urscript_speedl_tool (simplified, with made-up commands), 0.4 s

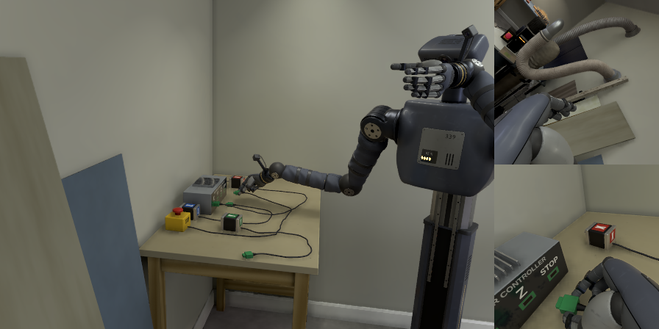R -21 567 1774, -71 70 -8, -10 1 99, 10, tips 15 29 124, 15 63 126, 7 45 63, -10 42 56, -22 42 51. L 358 7 961, -100 -2 7, 7 -14 99, 96, tips 15 12 123, 21 -106 124, 4 -106 125, -13 -107 122, -28 -104 102. Base. Camera 614, 1 24 97, 100 -2 0

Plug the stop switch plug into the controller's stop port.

right: speedl(in_tool([0.022, 0.071, 0.021, -0.40, 0.00, 0.41]), a=5)
right: rq_move(255)
right: set_thumb([0.000, 0.000, 0.002])
right: set_index([-0.001, 0.000, 0.000])
right: set_middle([0.000, 0.000, 0.000])
right: set_ring([0.000, 0.000, 0.000])
right: set_little([0.000, 0.000, 0.000])
left: speedl(in_tool([0.000, 0.000, 0.000, 0.00, 0.00, 0.00]), a=5)
left: rq_move(0)
left: set_thumb([0.000, 0.000, 0.000])
left: set_index([0.000, 0.000, 0.000])
left: set_middle([0.000, 0.000, 0.000])
left: set_ring([0.000, 0.000, 0.000])
left: set_little([0.000, 0.000, 0.000])
set_base([0.000, 0.000, 0.000])
